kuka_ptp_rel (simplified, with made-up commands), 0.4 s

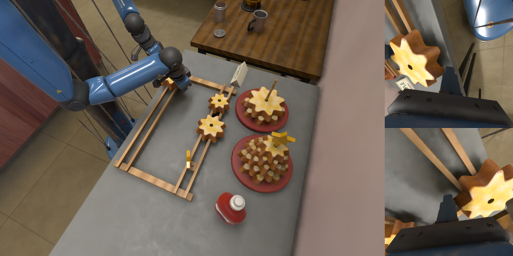R joints -41 -3 102 10 -86 -10, 344 68 47, 5 27 -96, -78 61 13, 0. L joints -46 -48 127 -19 -61 108, 217 167 43, 43 -3 -90, -73 57 -37, 0. Torso joints 828. Base. Camera 554 -456 712, -16 45 -88, 96 28 -3

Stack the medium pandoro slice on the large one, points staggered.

R: PTP_REL {A1 -0.29, A2 0.64, A3 6.54, A4 -0.06, A5 -7.03, A6 1.54}
L: PTP_REL {A1 -0.02, A2 -1.36, A3 7.65, A4 1.02, A5 -5.98, A6 -2.25}
